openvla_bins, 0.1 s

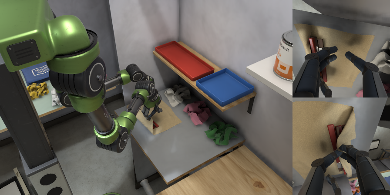R 15 103 1514, -17 74 65, -82 26 -51, 0, tips 0 -6 146, 12 3 147, -12 3 147. L 12 15 1613, 7 76 64, 83 -40 38, 20, tips 0 19 145, 12 -18 147, -12 -18 147. Base. Camera 1997, -7 -76 -64

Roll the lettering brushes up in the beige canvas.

128 128 128 128 128 128 0 128 128 128 128 128 128 128 128 128 128 128 128 128 128 128 40 128 128 128 128 128 128 128 128 128 128 128 128
